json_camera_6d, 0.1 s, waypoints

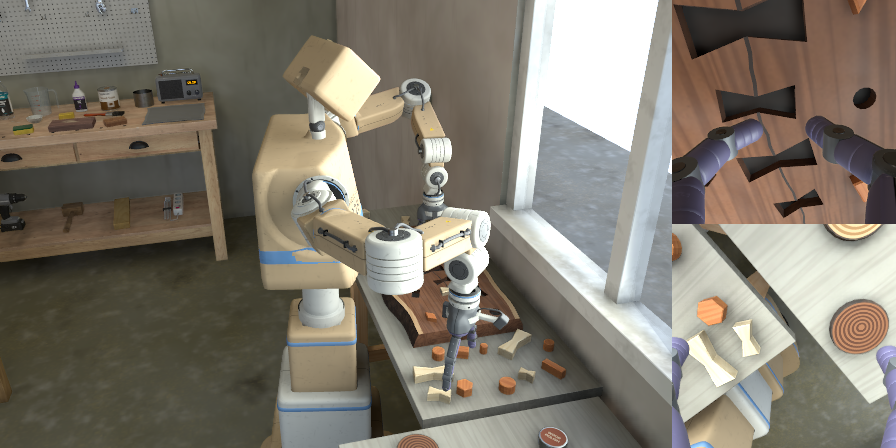R 252 281 1268, 4 89 45, -50 41 -76, 126, tips 0 -74 146, 0 74 147. L 287 69 1872, 4 90 44, 100 -5 1, 29, tips 0 23 146, 0 -23 147. Base. Camera 996, -4 -89 -45
{"right": {"position": [0.252, 0.281, 1.268], "rotation": [0.864, 0.198, -0.463, -0.502, 0.405, -0.764], "gripper": 0.126, "thumb": [0.000, -0.074, 0.146], "index": [0.000, 0.074, 0.147]}, "left": {"position": [0.287, 0.069, 1.872], "rotation": [-0.033, -0.442, 0.897, 0.999, -0.052, 0.012], "gripper": 0.029, "thumb": [0.000, 0.023, 0.146], "index": [0.000, -0.023, 0.147]}, "base": [0.000, 0.000, 0.000]}

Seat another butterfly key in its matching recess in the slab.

{"right": {"position": [0.252, 0.281, 1.268], "rotation": [0.864, 0.197, -0.464, -0.502, 0.405, -0.764], "gripper": 0.126, "thumb": [0.000, -0.074, 0.146], "index": [0.000, 0.074, 0.147]}, "left": {"position": [0.272, 0.025, 1.960], "rotation": [-0.030, -0.451, 0.892, 0.999, -0.048, 0.010], "gripper": 0.028, "thumb": [0.000, 0.023, 0.146], "index": [0.000, -0.022, 0.146]}, "base": [0.000, 0.000, 0.000]}
